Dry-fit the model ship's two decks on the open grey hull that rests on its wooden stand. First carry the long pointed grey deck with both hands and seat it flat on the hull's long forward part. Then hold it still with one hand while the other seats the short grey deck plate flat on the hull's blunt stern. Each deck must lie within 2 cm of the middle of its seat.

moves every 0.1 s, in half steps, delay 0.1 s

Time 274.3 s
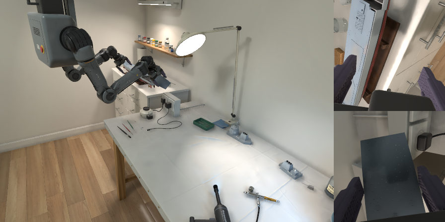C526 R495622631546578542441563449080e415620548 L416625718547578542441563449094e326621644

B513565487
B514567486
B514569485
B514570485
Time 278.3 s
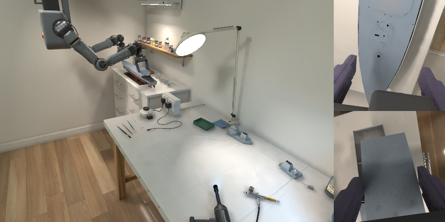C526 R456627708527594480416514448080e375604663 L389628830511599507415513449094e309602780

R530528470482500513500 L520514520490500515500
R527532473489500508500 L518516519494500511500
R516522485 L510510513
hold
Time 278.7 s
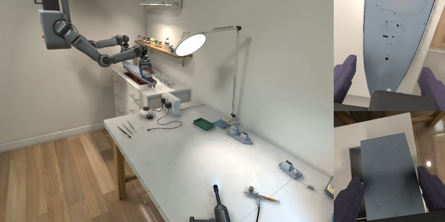C526 R462633702519593468415499448080e382597665 L394631834500600500414500448094e317589787

R500500500 L500500500
hold
hold
hold
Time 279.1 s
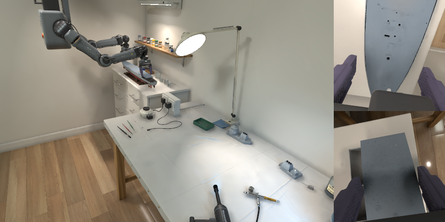C526 R462633702519593469415500448080e382596664 L394631834500600500414500448094e317589788

R513506504 L494516508
R525514509 L491532517
R528514509 L491534517
R525512509 L493530513
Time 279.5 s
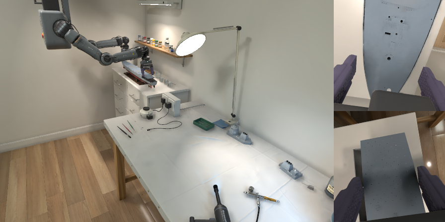C526 R466635703519593468415500448080e384594666 L392635836500600500414500448094e316589789

R523512509 L494528508
R518510507 L499522504500500500497
R514506506 L500516503
R511504503 L500512500
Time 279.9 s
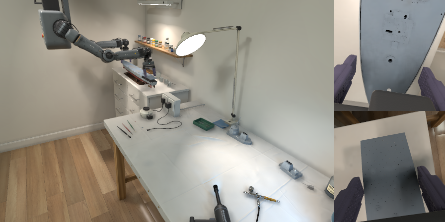C526 R470638705519593468415500448080e388588668 L392641838500600500414500448094e315589790

hold
hold
L500500500500500500497
hold
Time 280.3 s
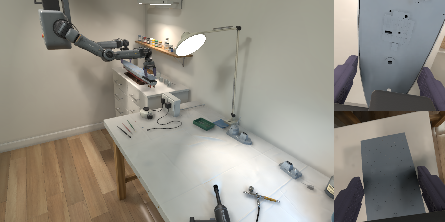C526 R471638705519593469415500448080e388587669 L392642838500600500414500448088e315589790

L500500500500500500497
hold
hold
R500508500
R500518500
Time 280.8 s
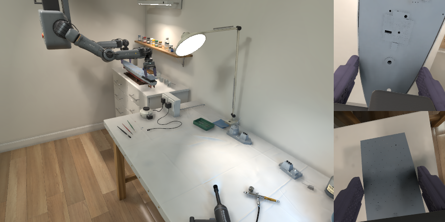C526 R471638705519593469415500448080e388587669 L392642838500600500414500448087e315589790

R500522500
R500520500
R499514501
R497510503
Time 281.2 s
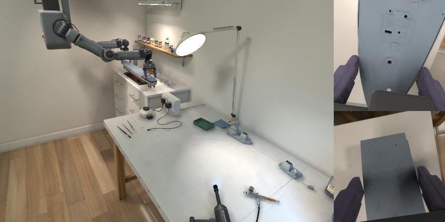C526 R471642705519593469415500448080e388587669 L392642838500600500414500448087e315589790

R496506507
R496504510
R496504510
R497502506
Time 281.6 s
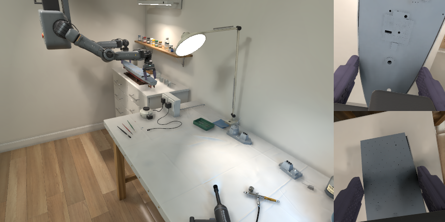C526 R471644706519593469415500448080e388587670 L392642838500600500414500448087e315589790

R497502503
hold
hold
hold
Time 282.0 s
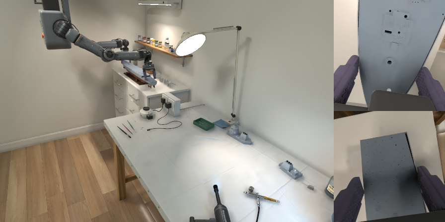C526 R470644707519593469415500448080e388587671 L392642838500600500414500448087e315589790

R500500500500500500511
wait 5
L500500500500500500507
hold
hold
hold
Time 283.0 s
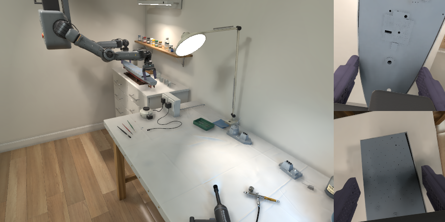C526 R470644707519593469415500448091e388587671 L392642838500600500414500448087e315589790

hold
hold
R500494500500500500503 L500496500
R500484500 L500486500
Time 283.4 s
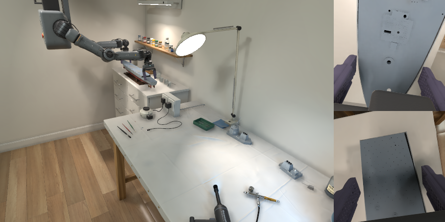C526 R470644707519593469415500448091e388587671 L392642838500600500414500448094e315589790

R496472504503500497500 L500472497501500496500
R491462508506500494500 L499462496504500493500
R484462513511500492500 L494464491506500492500
R480462517517500489500 L496464490509500486500
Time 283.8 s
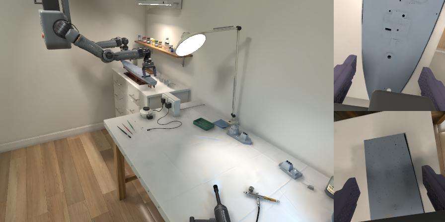C526 R469639708521593471415503448094e387589669 L391636837503600502415503448094e314591788

R474466520521498487500 L496468487511500480500
R470470524524498485500 L494472486513500479500
R469472528528496483500 L493476484514500477500
R467474529531494483500 L493476484516500473500
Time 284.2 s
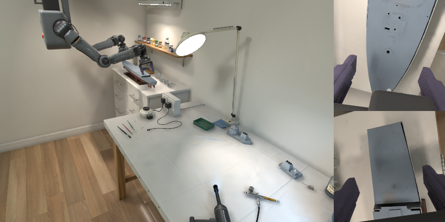C526 R464631713531594486417520449094e379599665 L390629835516598510416519449094e309600783

R466476531531494483500 L492480483516500473500
R464480532533494482500 L492484483516500473500
R464480532531492480500 L494484483517500472500
R463482531530490482500 L493484482517500472500
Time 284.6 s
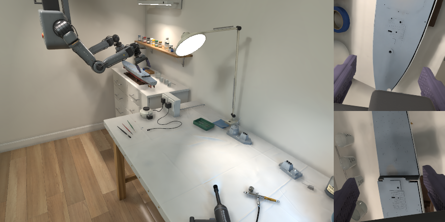C526 R456625720544589510423543453094e367610662 L389624831536591522422542453094e299610776

R466484528527492485500 L492488483516500476500
R470486524521492487500 L494490486511500480500
R482490515514494492500 L497492491509500486500
R493496507
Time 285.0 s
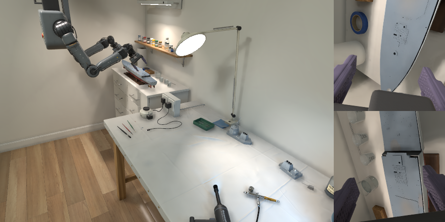C526 R449621726553579530432561458094e356617660 L387621827551580532432560459094e288617773

hold
hold
hold
hold
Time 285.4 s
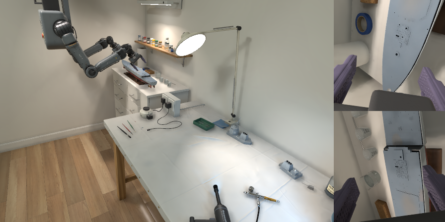C526 R448621726554578533434563459094e354617660 L387621827554578533434563460094e285618773

hold
hold
hold
hold
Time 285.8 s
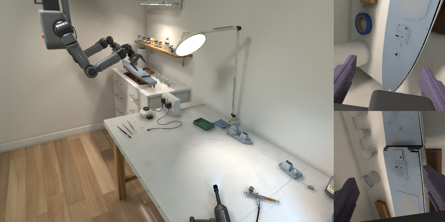C526 R448621726554578533434563459094e354617660 L387621827553578533433563460094e285618773

hold
hold
hold
hold
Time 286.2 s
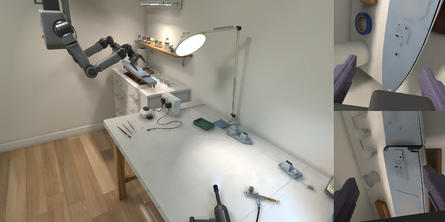C526 R448621726554578533434563459094e354617660 L387621827553578533433563460094e286618773

done
